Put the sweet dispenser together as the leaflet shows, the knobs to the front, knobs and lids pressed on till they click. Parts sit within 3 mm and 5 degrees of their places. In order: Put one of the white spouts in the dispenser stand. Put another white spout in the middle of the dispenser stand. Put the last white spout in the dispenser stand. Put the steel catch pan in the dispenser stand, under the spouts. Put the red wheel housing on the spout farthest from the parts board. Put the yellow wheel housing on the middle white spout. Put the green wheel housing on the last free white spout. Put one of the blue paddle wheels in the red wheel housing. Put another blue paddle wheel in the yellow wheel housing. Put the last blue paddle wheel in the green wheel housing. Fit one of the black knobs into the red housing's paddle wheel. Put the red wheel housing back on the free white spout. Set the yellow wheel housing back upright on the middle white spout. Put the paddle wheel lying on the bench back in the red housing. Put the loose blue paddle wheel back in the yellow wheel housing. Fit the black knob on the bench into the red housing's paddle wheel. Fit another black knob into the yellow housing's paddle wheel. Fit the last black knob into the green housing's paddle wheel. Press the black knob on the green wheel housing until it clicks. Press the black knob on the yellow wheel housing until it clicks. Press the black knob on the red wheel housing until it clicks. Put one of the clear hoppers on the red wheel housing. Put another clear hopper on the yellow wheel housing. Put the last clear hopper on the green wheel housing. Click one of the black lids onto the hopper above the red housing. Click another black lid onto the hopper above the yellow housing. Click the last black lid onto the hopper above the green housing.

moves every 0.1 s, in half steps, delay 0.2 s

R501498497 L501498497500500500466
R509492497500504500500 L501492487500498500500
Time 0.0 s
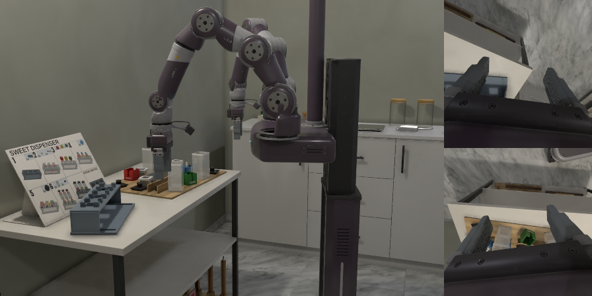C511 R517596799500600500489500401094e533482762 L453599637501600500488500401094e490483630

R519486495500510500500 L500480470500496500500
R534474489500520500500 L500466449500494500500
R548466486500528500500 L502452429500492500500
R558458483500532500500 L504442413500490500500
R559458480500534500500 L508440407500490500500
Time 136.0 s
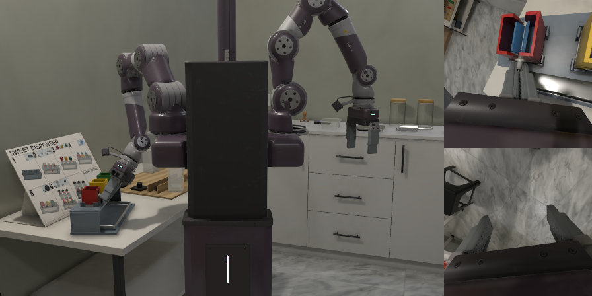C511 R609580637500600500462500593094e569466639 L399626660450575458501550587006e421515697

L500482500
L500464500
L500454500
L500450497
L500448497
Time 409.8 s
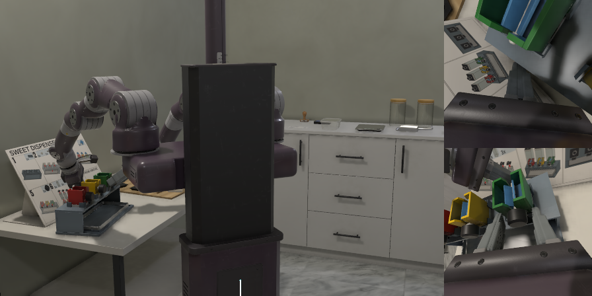C511 R395624710418557499517526595048e478544672 L369636714519585549513548413000e395551638

R540494480494500500500 L489496463
R532494463494500500500 L492496454
R520494448496498499500 L491498446
R503496435497498499500e496482470 L491498444e493492486
R490498429 L491498444
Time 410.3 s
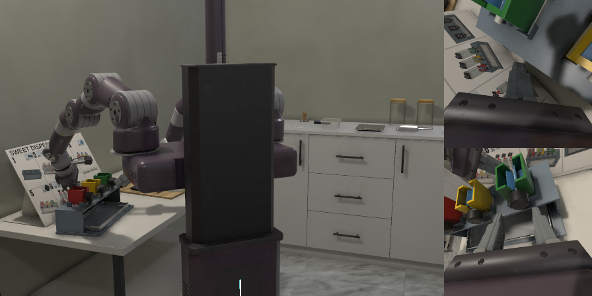C511 R403623704418557498518529594048e481537671 L365636705519585550513548413000e392546633

R485498433 L496498453
R484500438 L501498461
R485498450 L505496473
R484498461 L507498478
R489498476 L508498487
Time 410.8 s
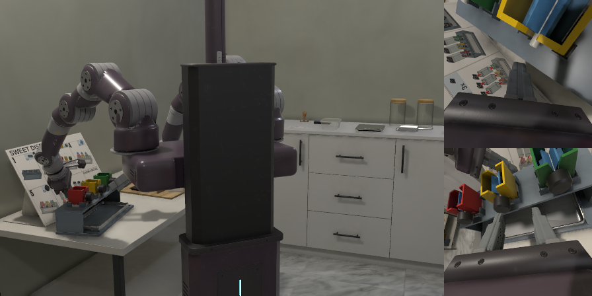C511 R400623688418558497517529594048e478534662 L363636693519585550513548413000e391542627

hold
hold
hold
L502498499
R500498500
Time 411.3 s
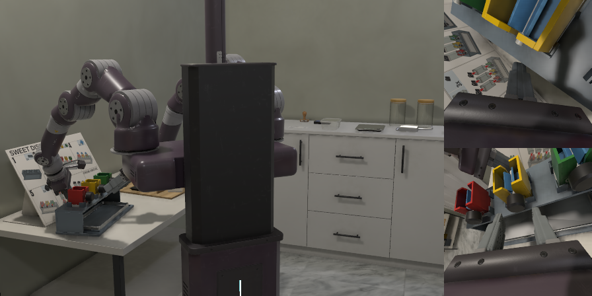C511 R397623684419558497517529594048e477534660 L364636691520585549513548413000e391541627

R494498500 L504498499
R485498501 L506498500
R482498502 L506496500
R482500502 L506496498
R484498503 L506496498
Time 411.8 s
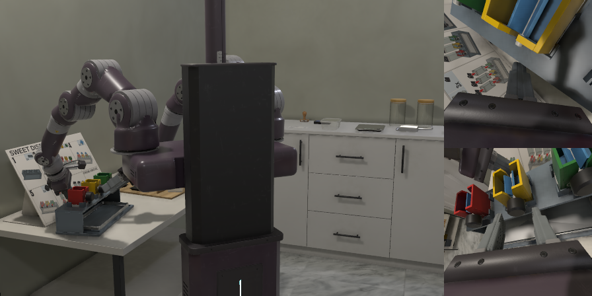C511 R395624684419558496517530594048e475535660 L365636691520585549513548413000e392541627

R492498501 L506496498
R498496501 L506496498
R502498499
L504498499
R502498499500500500474
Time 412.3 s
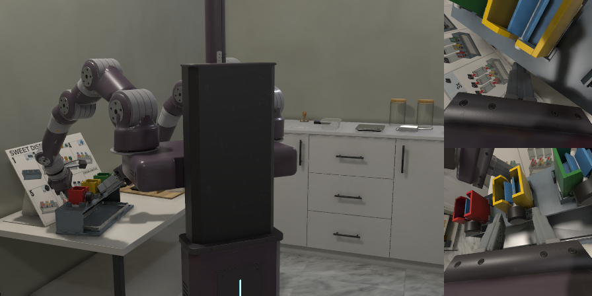C511 R392624685419558496517530594048e474536660 L365636691519585549513548413000e392541627

hold
hold
R504498499
hold
hold
hold
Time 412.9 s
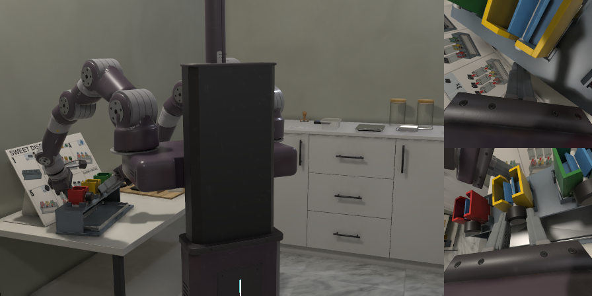C511 R392624685419558496517530594031e474536660 L365636691520585549513548413000e392541627

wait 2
R497498499 L504498499
R492498501 L506498498
R488498502501502502500 L506498500499500498500
R484498502501502504500 L508498499
R478500504 L512498498500502494500
R474500505505500502500 L514498497
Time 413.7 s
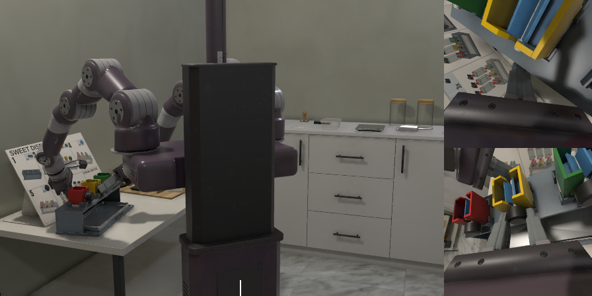C511 R391624685418557497517530594031e474537660 L365636691519585549514548413000e392541627

R472502506507502502500 L516498498
R472502506508502504500 L516498498498502494500
R476500504508502504500
R479500505509502501500
hold
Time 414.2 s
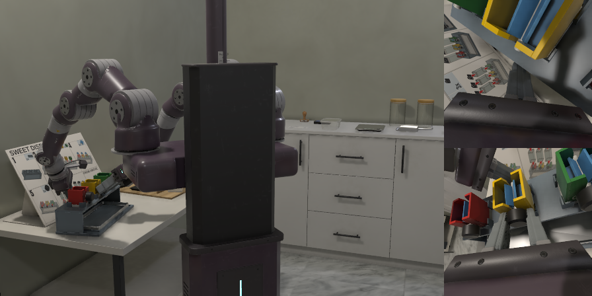C511 R390624685418557499517526595031e473538659 L365636691519585549514547413000e392541627

hold
R484500503 L512498498501502496500
R492500501501500502500 L508498499501502497500
R498498501 L504498499
R504498499500500500500 L504498499499500498500
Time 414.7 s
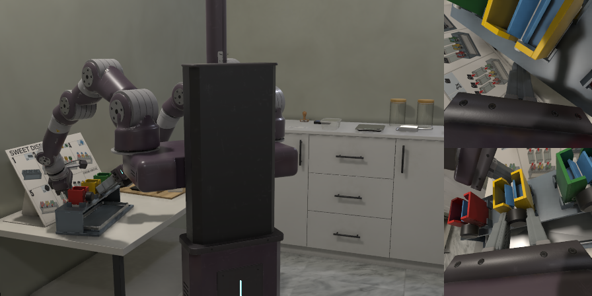C511 R390624685418558500517524596031e473538658 L365636691519585549513548413000e392541627

R508498497 L502498499
R510498499 L502496499501500502500
R512498498
hold
R506498498
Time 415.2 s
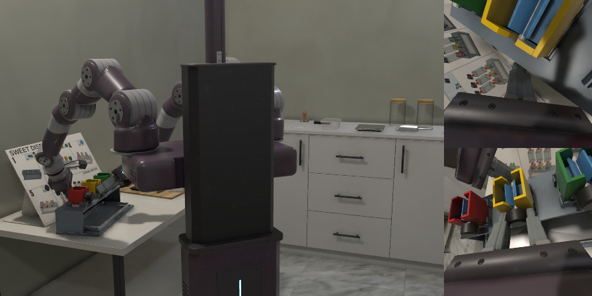C511 R391624685418558500517524596031e474537659 L365636691519585549513548413000e392540627

hold
hold
hold
R500498500
R496498499
hold
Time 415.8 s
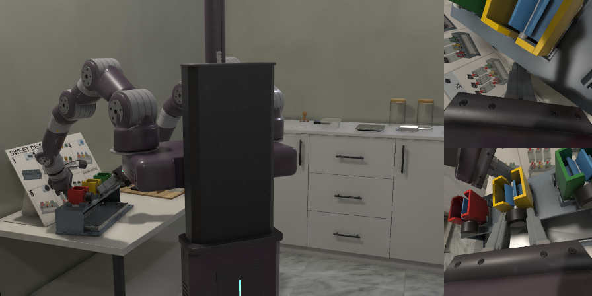C511 R391624685418557500517524596031e474537658 L365636691519585549513548413000e392540627

R498498501500500500517
hold
hold
hold
hold
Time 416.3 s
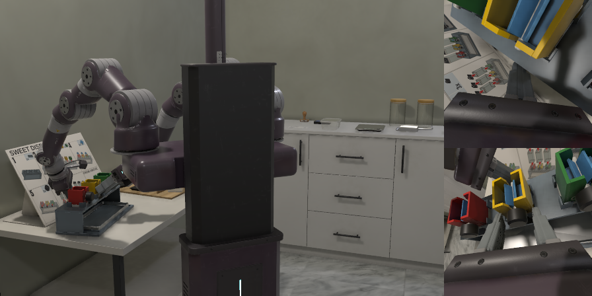C511 R390624685418558500517524596048e473537659 L365636691519585549513548413000e392541627

hold
R506498498
R518498496 L494498496
R529498492 L485498488
R536494487496500501500 L485498476
R536496483492500501500 L488496466
R529496469491500499500 L490496455
R521496452493498498500 L491498446
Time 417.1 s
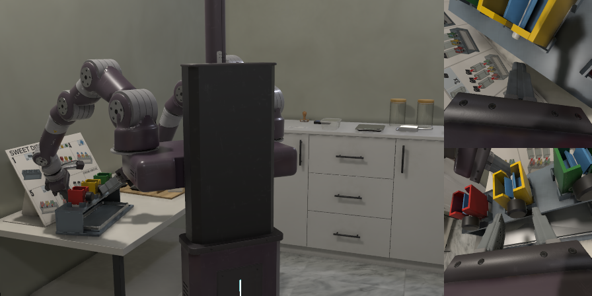C511 R396624684418558499517526595048e476534659 L362636688519585549513548413000e390540624

R505496437496498499500 L491498444
R490498429 L491498446
R484498431 L496498453
R484496438 L499498462
R484498448 L505498473
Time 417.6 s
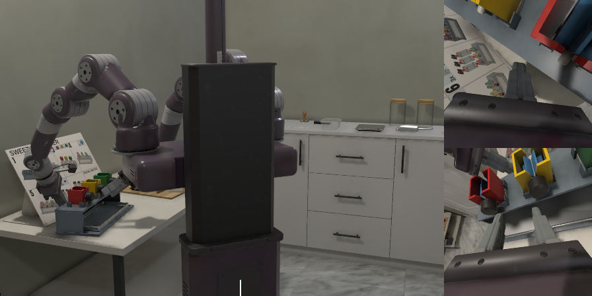C511 R397623669419558497517530594048e475531651 L359636674519585550513548413000e388537617

R482498462 L510498480
R490498478 L506498487
R499498490
hold
hold
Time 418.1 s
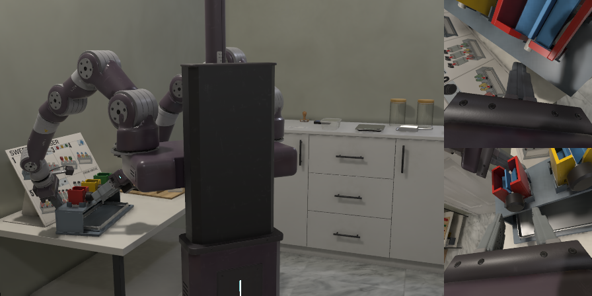C511 R393623659419558496517530594048e473531645 L360636669519585550513548413000e389536614

hold
hold
R494500500 L504496499
R484502502
R480500503 L506496500
R480498505
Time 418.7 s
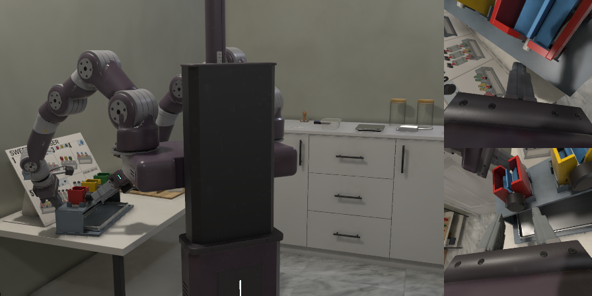C511 R392624659419558496517530594048e472532645 L360636669519585549513548413000e389536615

R484496503 L506498498
R490496501 L506498498
hold
R502498499
R504498499500500500474 L504498499
